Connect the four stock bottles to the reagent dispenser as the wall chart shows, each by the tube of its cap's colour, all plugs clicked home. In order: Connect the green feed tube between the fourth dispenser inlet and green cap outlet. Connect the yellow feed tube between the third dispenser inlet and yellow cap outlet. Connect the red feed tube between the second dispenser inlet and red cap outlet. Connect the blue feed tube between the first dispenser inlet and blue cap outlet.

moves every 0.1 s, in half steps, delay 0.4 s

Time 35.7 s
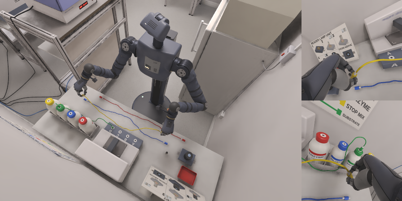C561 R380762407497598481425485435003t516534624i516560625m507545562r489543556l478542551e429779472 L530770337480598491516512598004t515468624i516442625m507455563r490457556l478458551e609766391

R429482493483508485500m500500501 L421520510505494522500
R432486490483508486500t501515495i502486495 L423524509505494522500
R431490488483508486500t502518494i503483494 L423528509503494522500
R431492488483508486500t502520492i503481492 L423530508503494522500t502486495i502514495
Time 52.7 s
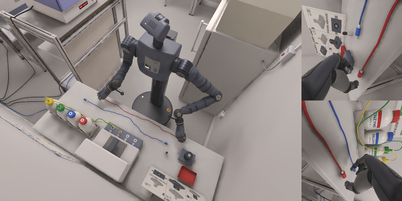C561 R402807431439572533453500412021t515522624i515572625m506544574r490540566l479539559e457785514 L580807337562572467547500588020t515477625i515428626m506457574r490460566l478461560e634747402

R500514500t500503500i500498500 L500512500t500496500i500503500
R500526500t500505500i500496500 L500526500t500494500i500506500
R500530500t500505500 L498530501t500494500
R500526500t500505500i500496500 L500526500t500494500i500506500
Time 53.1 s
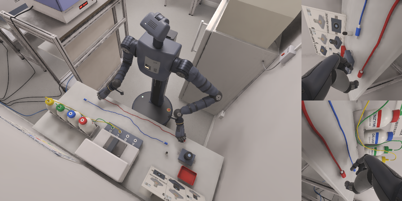C561 R402807431439572533453500412021t515522624i515572625m506544574r490540566l479539559e457785514 L580807337562572467547500588020t515477625i515428626m506457574r490460566l478461560e634747402

R501516502t500504500i500496500 L500516500t500495500i500506500
R502506499t500504500i500496500 L500506500t500495500i500506500
R500502500t500504500i500496500 Lt500495500i500506500
Rt500504500i500496500 L500502500500498500500t500494500i501507500
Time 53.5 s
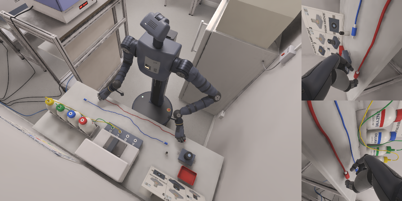C561 R401811431438572533453500412015t515526624i516569625m506544574r490540566l479539559e458785514 L580811336562572467547500588013t515472625i515433626m506457574r490460566l478461560e633750404

Rt500504500i500495500 Lt501495498i501507498
Rt500505500i500495500 Lt502485494i503516494m500500498r500500498l501499498
R502500499t500505500i500494500 L503502501t503475490i505525489m500500497r500500497
Rt501509497i501491497m500500499r500500499l500500499 Lt503473488i505526487l501500497
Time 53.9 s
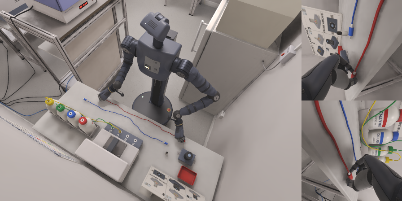C561 R402813431439572533453500412008t515531624i516565625m506544574r490540566l479539559e458785515 L580813336562572467547500588005t515467625i515438626m506457574r490460566l478461560e632751404

Rt502517493i503483493m500500497r500500497l500500497 Lt503473489i505527488m500500497r500500497l501500497
Rt501512495i502488495 Lm500500497r500500497
Rm500500497r500500497l501500497 Lm500500497r500500497l500500498
R501492497497502497500m500500497r500500497l501501498 L496490501501500504500m500500497r500500497l500500498
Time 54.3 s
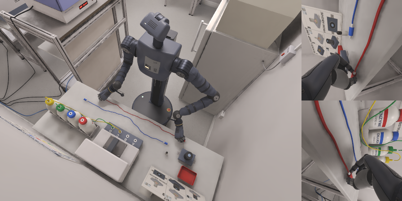C561 R402813431439572533453500412004t515534625i515562626m506544574r490540566l479539559e458785515 L580813336562571468546500589002t515465624i515440626m506456573r490459564l479460558e632752404

R507474496491504492500m500500497l501501498 L487470506504498511500
R510456491486506488500m500500497r500500497l500500498e498502492 L477448507504496520500t504476491i504524490m500500497r500499497l500499498
R510444486483508485500e494506481 L465436509503492524500t503484495i502516494m500500497l500499498
R506436479479508481500m500500497r500501497l500500498 L451434511505490528500t503488496i502513495m500500497r500499498l500499498e499490484
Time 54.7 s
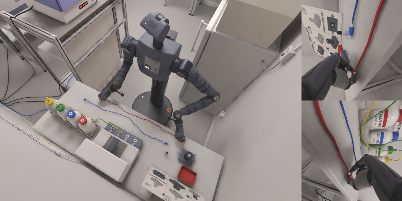C561 R402813431439572533453500412003t515534624i516560625m506544571r490540563l479539556e458785515 L580813336562571468546500589002t515465624i516440626m506456569r490460561l479460555e632751404

R501430470476510478500 L434434510508492533500m500500497r500499498l500499498e488508483
R497426463476512476500 L425438509509492535500t502487496m500499498e475530487
R493426456475512474500m500500497r500501498l500501499 L421442510506490534500i502513496r500499499l500499499e462546485
R488428456475512474500e453502423 L419442509506490534500
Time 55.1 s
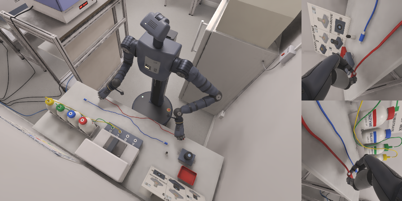C561 R404807429445578529450496413003t515534624i516560625m506544568r490540560l479540554e458786512 L576806338554579471544503590002t514465624i515440626m506456566r490459558l478460553e634747403

R488428456474512477500e447496424 L417442509509490535500
R486428456474512477500t502513496i502488496m500501499r499501499l500501499e462492418 L417444509507490536500
R488428456473512475500t502512497i502489497e453484423 L416452507507490536500
R488428454473512475500e455480424 L414462506508490537500
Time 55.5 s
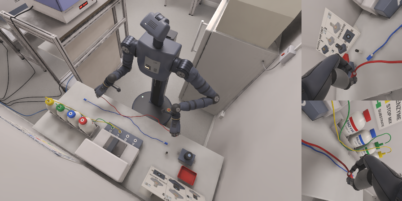C561 R404789420464592515441490420003t515534624i516560625m506544565r490541558l479541552e455789498 L558790341532592479535509593003t515466624i516440625m506455563r490458556l478458551e629753399

R486432450473512475500r500501499e460476427 L409470503508490539500
R485438446473512475500e464472432 L408480500508490539500
R482444443473512473500e465472442 L411492498507490536500
R481452441471512474500e470474451 L417502497506490534500
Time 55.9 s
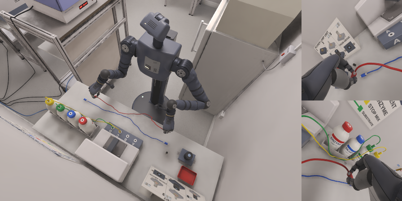C561 R402774410482598498432486428003t515535624i516560625m506545563r490542556l478542551e444787481 L539778343507599486525512596003t515466624i515440626m506455563r490458556l478458551e614765394

R481460439471512475500e474476464 L421508495504492534500
R481468439474512477500e482478470 L423516495504492534500t503485496i503515495r499499500
R481476439474512477500t502512495i502487495e485482478 L424524492506490532500t503483494i503517493
R480484437474512479500t502515494i502485494e491486480 L426530490506492532500t503480493i503520492
